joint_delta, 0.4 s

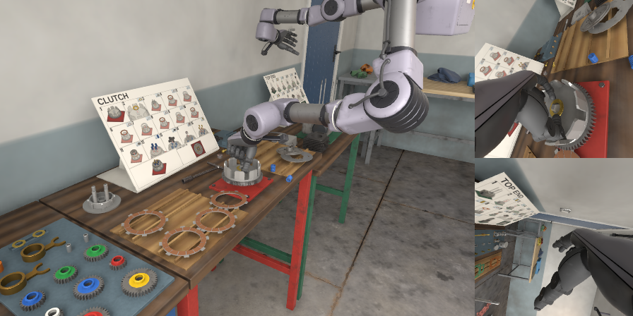R joints 71 -4 17 104 97 -152, 643 -365 338, -59 -67 -45, 68 -71 16, 96, tips 15 -12 123, 26 105 124, 5 106 125, -16 106 122, -40 102 103. L joints -29 35 112 40 -40 -33, 339 386 57, 15 15 -98, -80 60 -3, 18, tips 16 -23 109, 23 -67 109, 5 -45 65, -12 -42 58, -28 -39 52. Torso joints 599. Base. Camera -244 1084 492, 60 -70 -40, -75 -66 2

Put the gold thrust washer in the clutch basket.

R501500498500500501500t500500500i500500500 L499500499501502499499t500500500i500500500m500500500r500500500l500500500 B500500500
